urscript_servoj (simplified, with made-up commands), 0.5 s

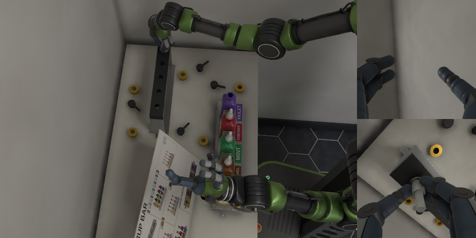R joints 4 38 52 -14 -56 -156, 738 -289 199, -5 2 -100, -91 41 5, 8, tips 0 -13 145, 12 13 147, -12 11 146. L joints 15 -18 142 0 -12 0, 462 322 692, 45 12 88, 85 23 -47, 63, tips 0 41 146, 12 -40 147, -12 -40 146. Torso joints 793. Base. Camera 393 579 1548, 13 -39 -91, -96 -29 -1
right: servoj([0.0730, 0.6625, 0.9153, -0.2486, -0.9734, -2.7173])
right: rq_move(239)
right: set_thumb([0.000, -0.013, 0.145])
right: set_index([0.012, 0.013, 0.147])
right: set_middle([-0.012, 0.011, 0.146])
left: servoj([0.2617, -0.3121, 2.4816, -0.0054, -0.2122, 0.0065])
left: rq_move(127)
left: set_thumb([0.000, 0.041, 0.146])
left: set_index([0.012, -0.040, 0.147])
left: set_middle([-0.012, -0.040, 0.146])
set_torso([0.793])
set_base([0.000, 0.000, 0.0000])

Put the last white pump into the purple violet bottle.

right: servoj([0.0734, 0.6815, 1.1971, -0.2144, -1.2668, -2.7943])
right: rq_move(255)
right: set_thumb([0.000, -0.003, 0.141])
right: set_index([0.012, 0.003, 0.143])
right: set_middle([-0.012, 0.004, 0.143])
left: set_middle([-0.012, -0.039, 0.146])
